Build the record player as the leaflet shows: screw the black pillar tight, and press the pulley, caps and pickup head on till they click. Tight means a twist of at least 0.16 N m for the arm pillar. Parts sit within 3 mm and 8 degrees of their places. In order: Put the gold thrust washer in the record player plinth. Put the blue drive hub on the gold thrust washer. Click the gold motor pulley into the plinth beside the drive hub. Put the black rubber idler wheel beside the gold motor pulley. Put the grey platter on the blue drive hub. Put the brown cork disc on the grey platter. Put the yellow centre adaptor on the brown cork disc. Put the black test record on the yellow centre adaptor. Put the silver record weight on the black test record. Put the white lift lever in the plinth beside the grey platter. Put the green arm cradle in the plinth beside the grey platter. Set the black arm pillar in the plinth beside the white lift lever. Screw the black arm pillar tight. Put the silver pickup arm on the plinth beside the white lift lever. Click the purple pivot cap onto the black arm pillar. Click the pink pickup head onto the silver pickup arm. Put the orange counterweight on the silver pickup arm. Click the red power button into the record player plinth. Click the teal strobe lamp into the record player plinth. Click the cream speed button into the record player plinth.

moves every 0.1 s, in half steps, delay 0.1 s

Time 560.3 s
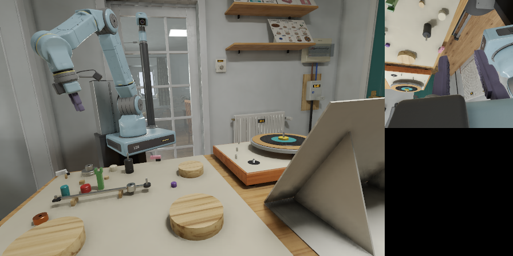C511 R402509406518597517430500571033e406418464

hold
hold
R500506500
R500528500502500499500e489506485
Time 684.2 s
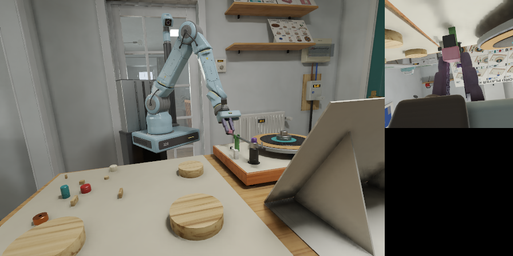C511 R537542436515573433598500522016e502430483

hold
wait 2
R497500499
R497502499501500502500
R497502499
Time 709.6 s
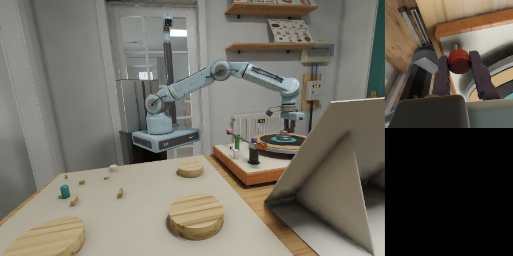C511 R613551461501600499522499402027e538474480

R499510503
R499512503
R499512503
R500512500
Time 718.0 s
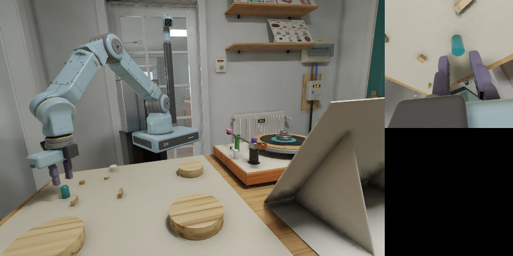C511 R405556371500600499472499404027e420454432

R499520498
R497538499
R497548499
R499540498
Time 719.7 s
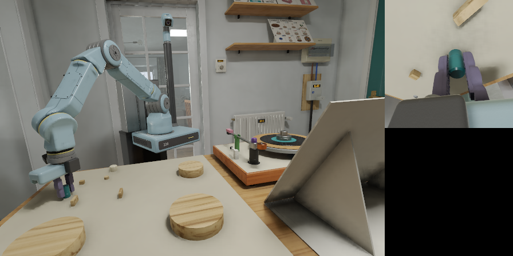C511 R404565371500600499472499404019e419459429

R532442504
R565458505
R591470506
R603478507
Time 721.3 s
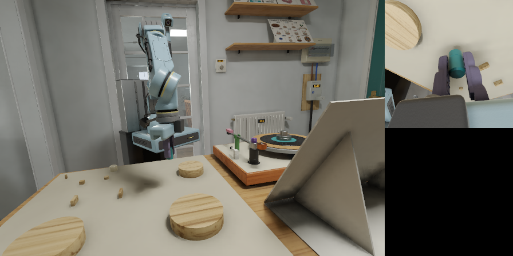C511 R488542377500600499474499404019e467443438

R607482508
R607482508
R608482509
R606484510500498500500
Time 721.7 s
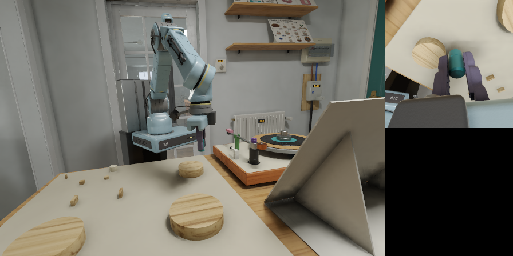C511 R508539379500600499474500404019e476444440

R608482509
R610482509
R608482509
R607484508
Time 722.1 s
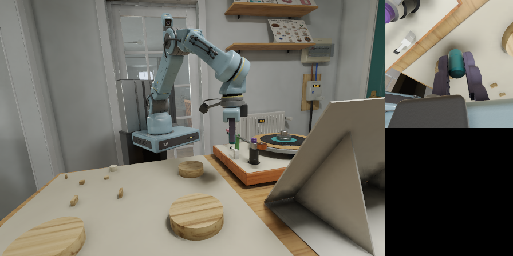C511 R535534381500600499475499403019e492451442

R605490508
R603494509
R586500508
R561504505
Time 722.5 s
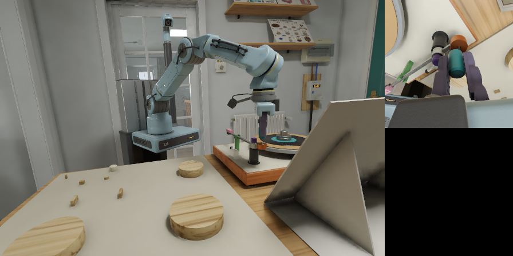C511 R556533383500600499475499403019e505461442

R531504502
R509502501
hold
hold
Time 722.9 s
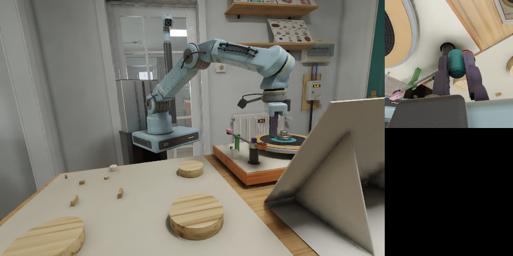C511 R560533383501600499474499403019e507464442

hold
R500500500 B504505500
B509515500
B515527500
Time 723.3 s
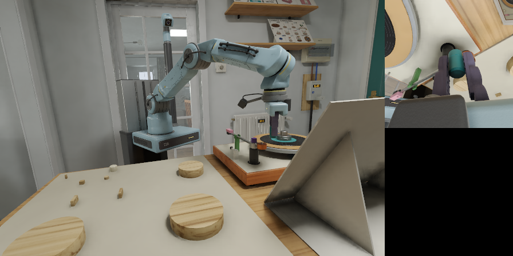C511 R563533383501600499474500403019e510464443

B521536500
B525543500
B529550500
B532554501
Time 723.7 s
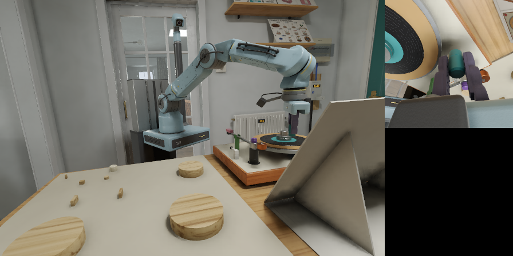C511 R583533388501600499474500403019e530464447

B533556501
B532555500
B530552500
B527546500
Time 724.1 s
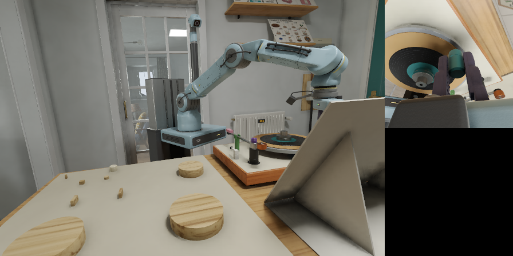C511 R611533394501600499475499403019e558464453

B524539500
B519532500
B512522500
B506511500
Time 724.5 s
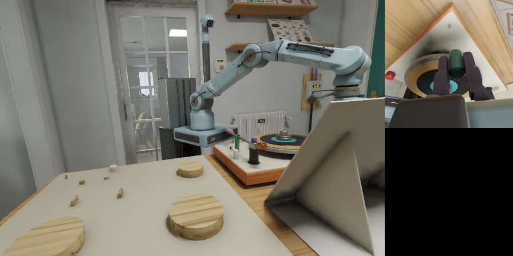C511 R626533397500600499475499403019e572464456

hold
hold
hold
hold
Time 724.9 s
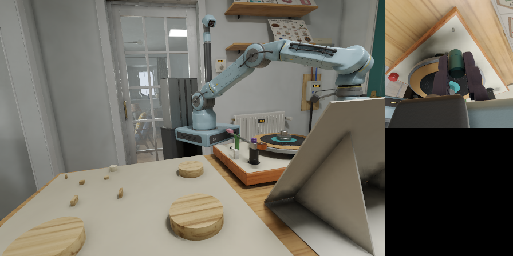C511 R628533398501600499475500403019e575464456

hold
R498530501
R498560501
R500572500
R500562500
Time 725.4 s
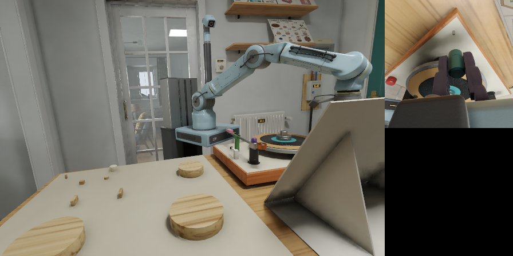C511 R628542398501600500475500403019e576468455

R500538500
R500512500
hold
hold
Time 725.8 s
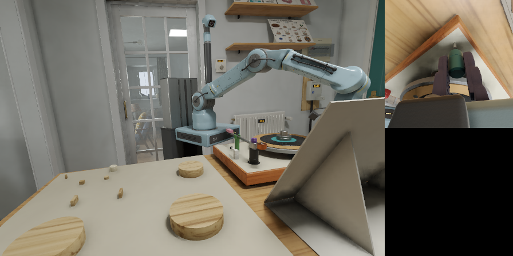C511 R628548398501600499475500403019e576469454

hold
R500504500
R500508500
R500512500
R497512499
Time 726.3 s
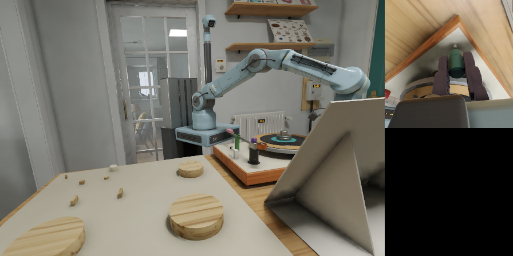C511 R628549398501600499475500403019e576470454

R497512499
R500512500
R500512500
R500510500
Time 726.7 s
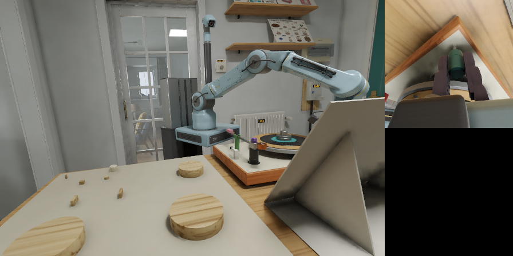C511 R628552398501600499475500403019e577471453

R500510500
R500510500
R500512500
R500512500
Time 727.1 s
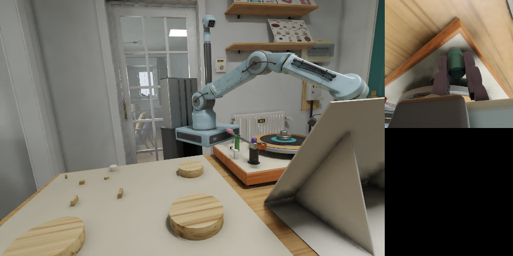C511 R628554398501600499475500403019e577472453

R500512500
R500512500
R500512500
R500518500
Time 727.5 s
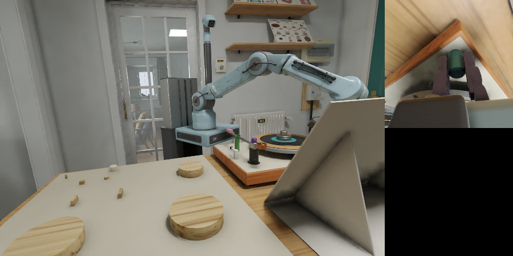C511 R628556398501600499475499403019e577473453

R500522500
R500526500
R499500498
hold
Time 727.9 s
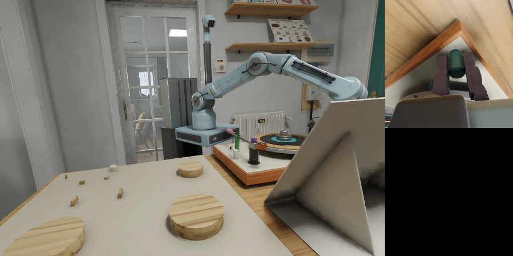C511 R627556398501600499475499403019e577473453

hold
R499500498500500500500
hold
hold
R499498498
R499496498
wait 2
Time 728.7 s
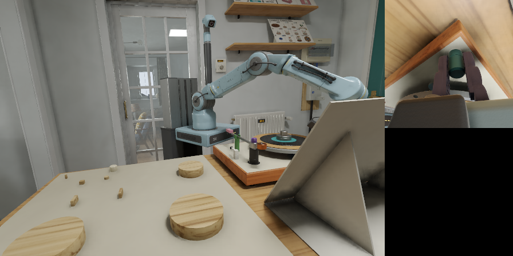C511 R627556398501600499475499403019e577473453

R500500500
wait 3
R500500500500500500510
R500500500500500500509
hold
hold
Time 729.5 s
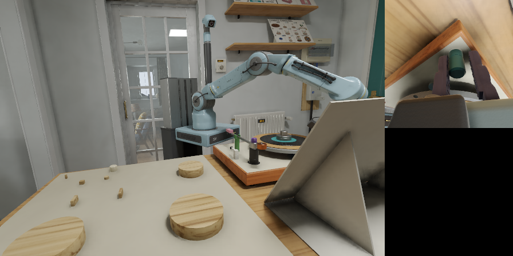C511 R627556398501600499475499403028e577473453

R500498500
R500496500
R501494502
hold
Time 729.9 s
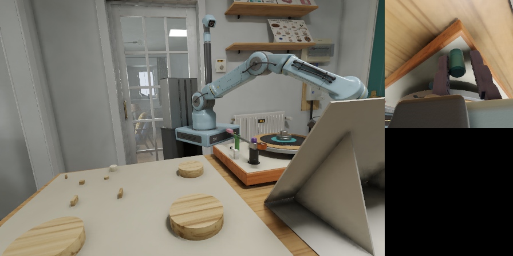C511 R628555398501600499475499403028e577472453

hold
R500500500
hold
R500494500
R500478500
R498460501
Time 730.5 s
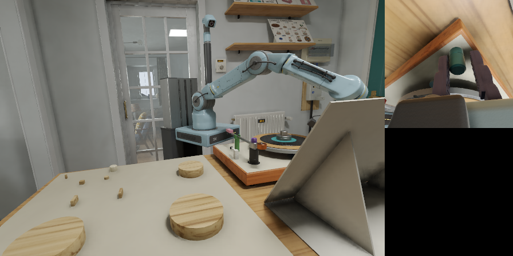C511 R628553398501600499475499403028e577471453

R498446501
R487444501501500502507
R456452503
R422466506503502501500
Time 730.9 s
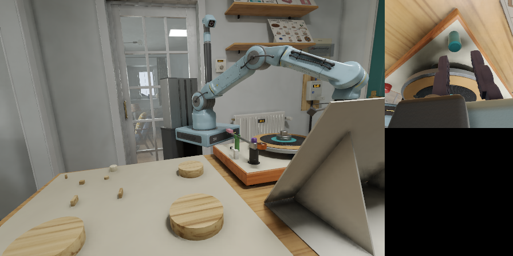C511 R623542398500600499475499403035e573463456

R402476508503502503500
R396486511502502504500
R390488511502504504500
R385486511502504504500
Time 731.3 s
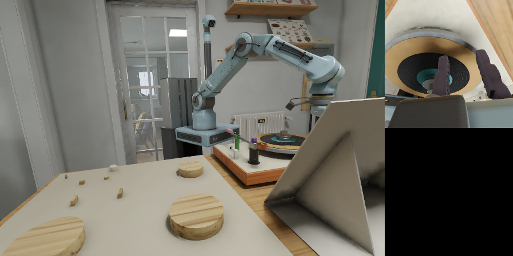C511 R601538401498600500472500404035e560449458

R389488509502502506500
R391490508502502506500
R391488508502504504500
R387488510502504504500
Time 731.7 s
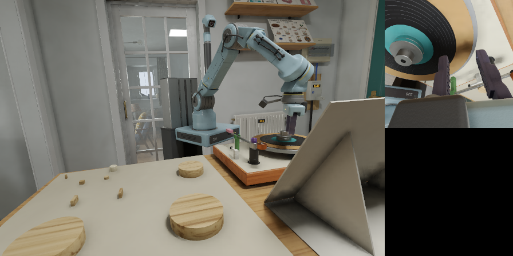C511 R580537402495600502471500404035e551442460

R390488511502502506500
R392492510502502506500
R389496509502504504500
R389504509502504504500
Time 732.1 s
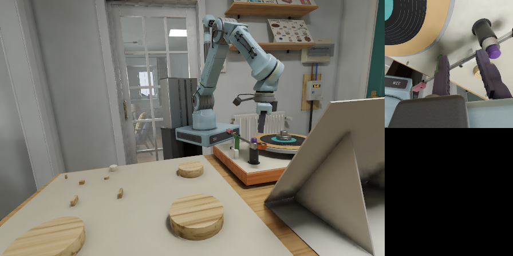C511 R553534405492600503468500405035e537433463

R389512509502502504500
R391518508502502504500
R389522509502504506500
R391522508502504506500
